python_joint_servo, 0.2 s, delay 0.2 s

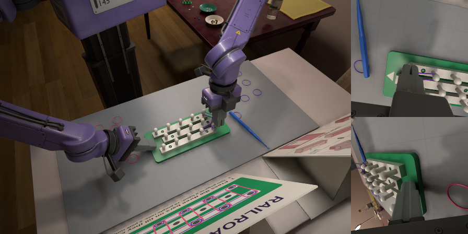R joints 73 68 70 109 -39 -27 -164, 444 -158 32, 20 76 -62, -15 -60 -78, 0. L joints 88 21 74 87 -74 -81 77, 530 35 75, 13 -4 -99, -24 -97 1, 2. Torso joints 819. Base. Camera 760 -313 612, -48 38 -79, 64 77 -1
right.servo_j([1.271, 1.186, 1.217, 1.900, -0.674, -0.477, -2.861])
right.gripper.move(0.000)
left.servo_j([1.542, 0.372, 1.290, 1.526, -1.291, -1.410, 1.352])
left.gripper.move(0.002)
torso.move(0.819)
base.move(0.000, 0.000, 0.000)

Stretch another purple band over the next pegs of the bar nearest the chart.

right.servo_j([1.275, 1.167, 1.200, 1.886, -0.695, -0.468, -2.844])
left.servo_j([1.517, 0.387, 1.268, 1.510, -1.322, -1.371, 1.317])
left.gripper.move(0.003)
torso.move(0.817)
